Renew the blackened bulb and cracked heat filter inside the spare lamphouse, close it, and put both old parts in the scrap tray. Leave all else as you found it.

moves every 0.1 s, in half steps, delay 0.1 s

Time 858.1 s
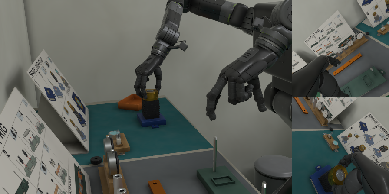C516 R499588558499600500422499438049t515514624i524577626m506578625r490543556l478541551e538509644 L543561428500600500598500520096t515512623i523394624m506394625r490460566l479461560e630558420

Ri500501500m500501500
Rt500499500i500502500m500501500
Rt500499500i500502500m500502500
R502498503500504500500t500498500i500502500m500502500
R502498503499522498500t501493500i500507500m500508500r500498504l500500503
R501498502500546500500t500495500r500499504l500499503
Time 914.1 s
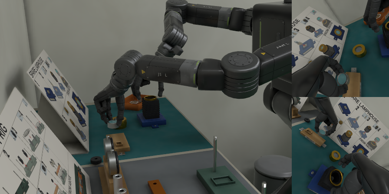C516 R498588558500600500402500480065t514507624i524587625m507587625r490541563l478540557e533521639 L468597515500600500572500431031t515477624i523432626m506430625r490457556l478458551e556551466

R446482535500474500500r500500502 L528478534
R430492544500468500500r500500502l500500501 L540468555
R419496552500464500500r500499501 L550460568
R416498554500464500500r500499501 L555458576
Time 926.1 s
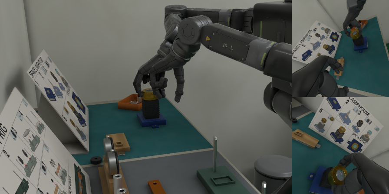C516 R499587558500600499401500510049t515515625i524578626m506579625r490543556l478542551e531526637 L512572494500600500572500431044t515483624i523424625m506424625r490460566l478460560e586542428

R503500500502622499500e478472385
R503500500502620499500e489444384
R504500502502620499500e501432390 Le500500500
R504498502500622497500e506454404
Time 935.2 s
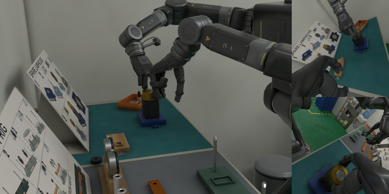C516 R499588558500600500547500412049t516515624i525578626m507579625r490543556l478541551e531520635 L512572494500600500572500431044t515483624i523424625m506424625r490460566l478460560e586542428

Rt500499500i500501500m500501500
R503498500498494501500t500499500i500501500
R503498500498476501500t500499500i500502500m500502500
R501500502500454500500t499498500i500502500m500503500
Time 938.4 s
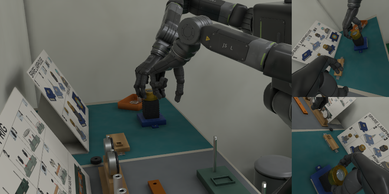C516 R499588558500600500422500438052t515513625i524580626m507580626r490540566l479539559e538509644 L512572494500600500572500431044t515483624i523424625m506424625r490460566l478460560e586542428

R503498500500522500500t500512498i499495499m500494498r500500498l500500498
R502498499500546500500t501517497i499491499m500491498r500500497l501500497
R500498500500578500500t502516498
R500498500500602500500t502517497i499490499m500490498r500500497l501501497
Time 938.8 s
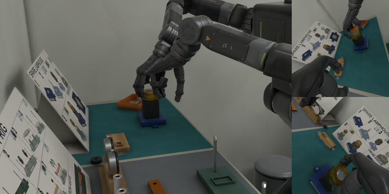C516 R499588558500600500411500455049t514515624i524580625m506580625r490540564l479539557e537510643 L512572494500600500572500431044t515483624i523424625m506424625r490460566l478460560e586542428

R500498500500616500500i499491499r500500497e468492405
R500498500500620500500l500500498
R501498502502620499500r500500497l500500498
R503498500502622499500e482504394
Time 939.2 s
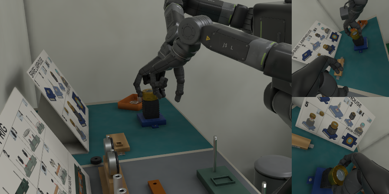C516 R499588558500600499405500530049t515515624i524579625m507579625r490540560l479540554e531509627 L512572494500600500572500431044t515483624i523424625m506424625r490460566l478460560e586542428

R501498502502622499500r500501497l500501498
R501498502502620499500
R503498500502620499500
R503498500500622500500r499501499l500501499
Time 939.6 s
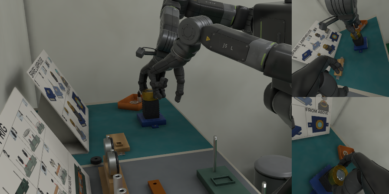C516 R499588558499600500457500590049t515515624i524579625m507579625r491540557l479541552e528512608 L512572494500600500572500431044t515483624i523424625m506424625r490460566l478460560e586542428

R503498500499622498500e498528450
R501498502499620498500
R501498502499618498500r500502499l500500499
R502498503500618500500
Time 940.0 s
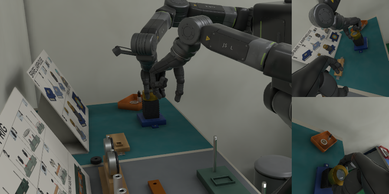C516 R499588558500600500538500593049t515515624i524579625m507579625r490541557l478542551e527519598 L512572494500600500572500431044t515483624i523424625m506424625r490460566l478460560e586542428

R501498502498620501500
R501498502498620501500e494520529
R502498503498620501500
R502498503500618500500
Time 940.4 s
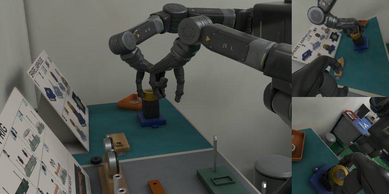C516 R499588558500600500593500536049t516515624i524579625m507579625r490543556l478542551e526525600 L512572494500600500572500431044t515483624i523424625m506424625r490460566l478460560e586542428

R501498502499620498500
R501498502497620500500
R501498502498618501500e517490614
R501498502498614501500
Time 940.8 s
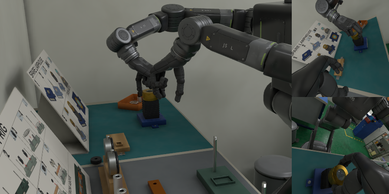C516 R499588558500600500590500457049t516515624i524579625m507579625r490543556l478542551e526526616 L512572494500600500572500431044t515483624i523424625m506424625r490460566l478460560e586542428

R503498500499596498500
R503498500497570500500
R502498499498538501500
hold
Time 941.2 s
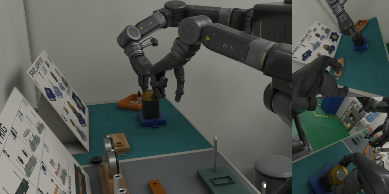C516 R499588558500600500551500414049t515515624i524579625m507579625r490543556l478542551e530523634 L512572494500600500572500431044t515483624i523424625m506424625r490460566l478460560e586542428

R502498499500504500500
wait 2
Rt501509500i499496500m500496500
R501498502500498500500t501500500i500499500m500499500
Rt500499500i500501500m500501500
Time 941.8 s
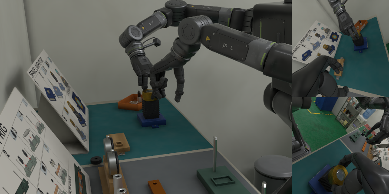C516 R499588558500600500547500412050t515514624i524579625m507579625r490543556l478542551e531522636 L512572494500600500572500431044t515483624i523424625m506424625r490460566l478460560e586542428

R501498502500496500500t500499500i500502500m500502500
R503498500500478500500t500499500i500502500m500502500
R503498500500454500500t500498500i500503500m500503500e487504458
R503500500501424502500t499496500i500504500m500504500r500499504l500499503
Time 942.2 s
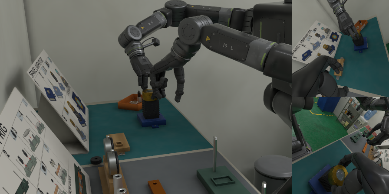C516 R499588558500600500552500415054t516512624i524581625m507581625r490543556l478542551e531523635 L512572494500600500572500431044t515483624i523424625m506424625r490460566l478460560e586542428

R500500500501400502500
R502500499500384500500r500498507l501498506
R502498499500380500500m500501500l500499504
R503498500501380502500r500501503l500500503
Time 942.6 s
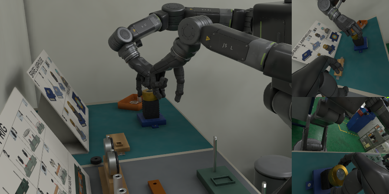C516 R499588558500600499592500461061t515508624i524585625m507584625r490541560l478540554e526525618 L512572494500600500572500431044t515483624i523424625m506424625r490460566l478460560e586542428

R504496502503378500500r500500502l500500502
R504498502503378500500r500500502
R502498503503380500500r500499502e508476447
R502498503501378502500l501500501
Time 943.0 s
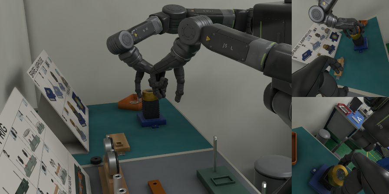C516 R499588557500600499591500540062t515508624i524585625m507585625r490541565l478540558e526525601 L512572494500600500572500431044t515483624i523424625m506424625r490460566l478460560e586542428

R502496503501378502500
R501498502501380502500
R501498502501380502500
R502498503501382502500
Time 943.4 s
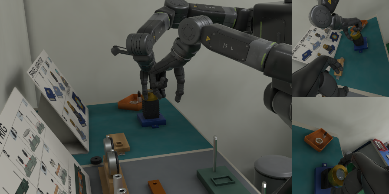C516 R499588557500600499532501595062t515508624i524585625m507585625r490541566l479540559e527519598 L512572494500600500572500431044t515483624i523424625m506424625r490460566l478460560e586542428

R502498503500380500500
R502498503500380500500
R502498503500382500500e510462565
R501496502500382500500
